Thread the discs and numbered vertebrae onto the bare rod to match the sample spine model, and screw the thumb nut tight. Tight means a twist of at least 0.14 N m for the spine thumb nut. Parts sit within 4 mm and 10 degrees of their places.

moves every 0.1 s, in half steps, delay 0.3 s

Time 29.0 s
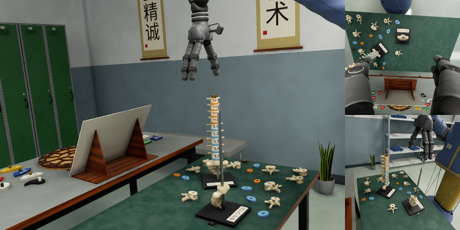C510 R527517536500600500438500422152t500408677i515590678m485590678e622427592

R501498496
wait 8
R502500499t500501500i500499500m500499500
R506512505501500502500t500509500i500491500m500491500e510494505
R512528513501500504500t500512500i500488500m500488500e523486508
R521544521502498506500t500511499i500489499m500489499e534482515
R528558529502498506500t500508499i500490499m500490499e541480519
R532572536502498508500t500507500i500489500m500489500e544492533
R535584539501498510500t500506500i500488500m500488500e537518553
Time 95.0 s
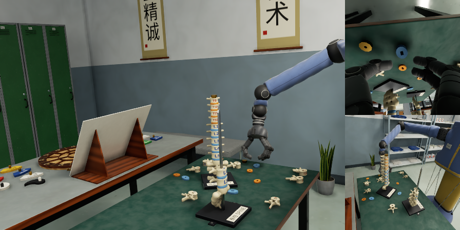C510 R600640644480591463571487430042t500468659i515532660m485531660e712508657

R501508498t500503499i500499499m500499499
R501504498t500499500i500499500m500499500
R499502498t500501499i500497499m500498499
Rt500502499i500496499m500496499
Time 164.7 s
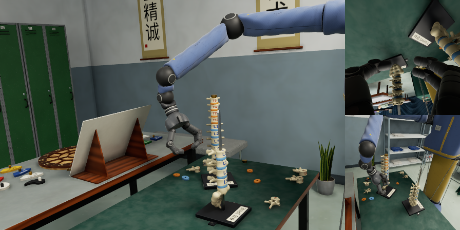C510 R511606587533588466588484544048t500464659i515534660m485534660e578471642

R492576584504514505500
R493574580504512505500
R495568566503510503500
R497556551503508503500
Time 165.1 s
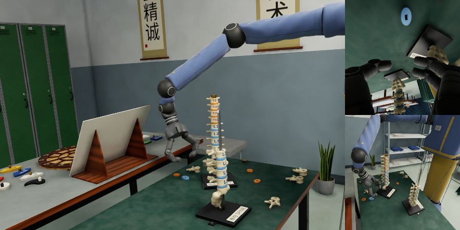C510 R508622606527590465593486535048t500464659i515534660m485534660e581482646

R497544532501506502500e500560487
R501532518501504502500e501552489
R502520506
R500510500
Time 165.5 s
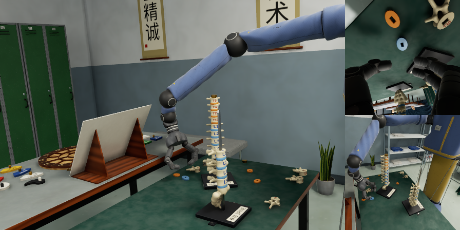C510 R507635617524590464595487530048t500464659i515534660m485534660e582492646

R501504498
hold
hold
R501496498
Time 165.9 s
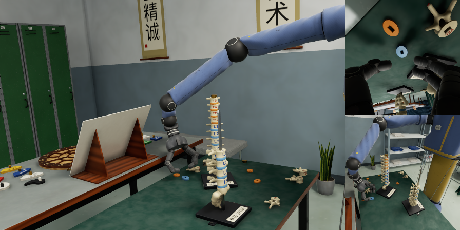C510 R507638619523590464595487529048t500464659i515534660m485534660e582496645

hold
hold
R501496498
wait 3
R501504498t500505499i500495500m500495500
R501514498
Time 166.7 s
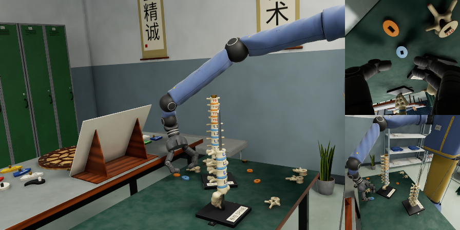C510 R507638619523590464595487529048t500464659i515534660m485534660e582496645

R503530497t500504500i500495500
R503540495t500505500i500495500m500495500
R501534496t500501500i500499500m500500501
R501520498502502501500t500502499i500498499m500499500
R502510499t500499500i500499500
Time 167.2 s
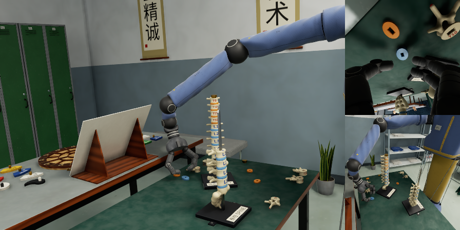C510 R507643618523590464595487529039t500469658i515530660m485530660e581501642

R502504499t500501499i500498499m500498499
R502502499500500500500t500502500i500498500m500497500
Rt500501500i500499500m500499500
Rt500502501m500499501
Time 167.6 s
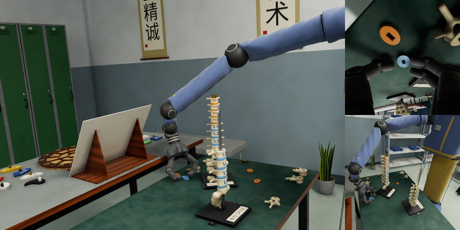C510 R507648618523591464595487528035t500470658i515527660m485528660e581503641

Rt500501500i500499500m500499500
Rt500503499i500497499m500498499
Rt500500501i500500501m500499500
Rt500502501i500498501m500497500
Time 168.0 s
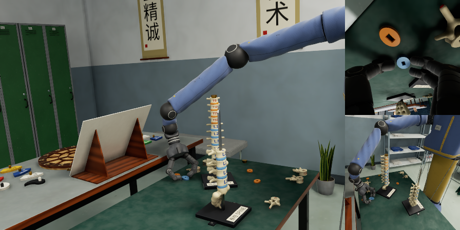C510 R507648619523590464595487528032t500472658i515526659m485526660e581504641

R501498498t500504501i500496501m500496501
Rm500495501
R503500497t500499499i500500501m500495500
Rt500498499i500501500m500495500
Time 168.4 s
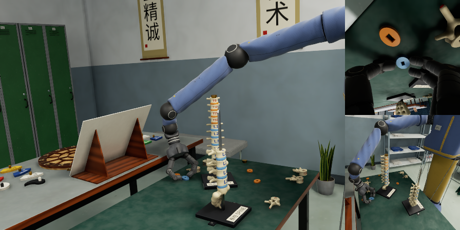C510 R507648619523590464595487528027t500475659i515524660m485524660e581504641

Rt500501499i500499500m500499499
Rt500504499i500498500m500499499
Ri500497500
hold
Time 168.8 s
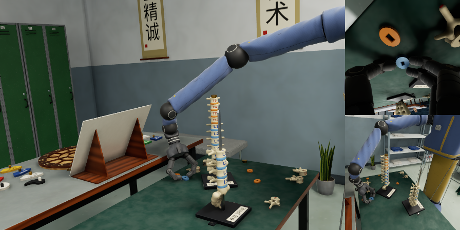C510 R507648619523591464595487528025t500474658i515524659m485519660e581504641

Rt500503499
R501498498
R501494498i500496500
R503488497m500499500
R503482497i500496499
R503468495500502500500t500502499m500500501
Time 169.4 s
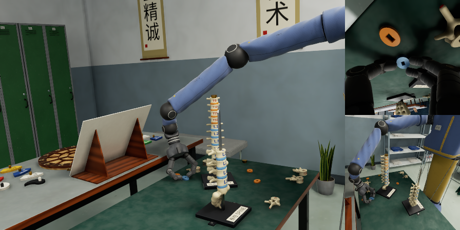C510 R507648619523591464595487528023t500476659i515524660m485519659e581503641

R502454493500506500500
R499438484500510500500
R498424473499514498500m500500499
R498408459499516496500
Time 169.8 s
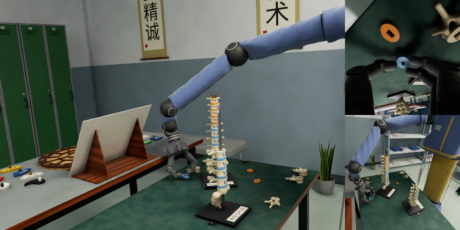C510 R507642618522591464596487526023t500476659i515524661m485518660e583499645

R501400448501520496500
R499396442500522494500
R503398441500524492500i500496498
R504398438500524492500t500503499i500495498m500499500
